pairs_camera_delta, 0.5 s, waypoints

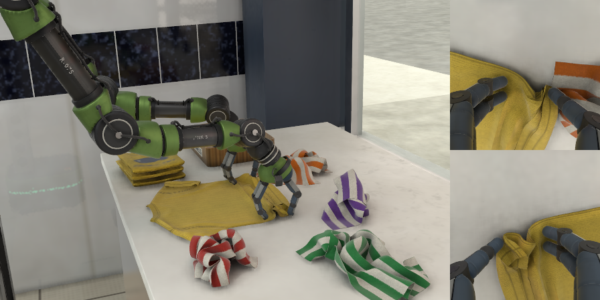R 137 163 1526, 5 95 30, -99 9 -11, 54, tips 0 -39 145, 12 32 146, -12 32 146. L 53 83 1785, 6 95 30, 89 -19 42, 56, tips 0 41 145, 12 -32 146, -12 -32 146. Base. Camera 644, -5 -95 -30

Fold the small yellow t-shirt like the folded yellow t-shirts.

R: position x=-1 y=-15 z=-5 rotation rx=+0.5 ry=+0.0 rz=-0.1 grip=+3 thumb thumb_x=+0 thumb_y=+0 thumb_z=+0 index index_x=+0 index_y=+4 index_z=+0 middle middle_x=+0 middle_y=+4 middle_z=+0 | L: position x=-3 y=-12 z=-4 rotation rx=-0.1 ry=-0.1 rz=+0.4 grip=+2 thumb thumb_x=+0 thumb_y=-1 thumb_z=+0 index index_x=+0 index_y=-4 index_z=+0 middle middle_x=+0 middle_y=-4 middle_z=+0
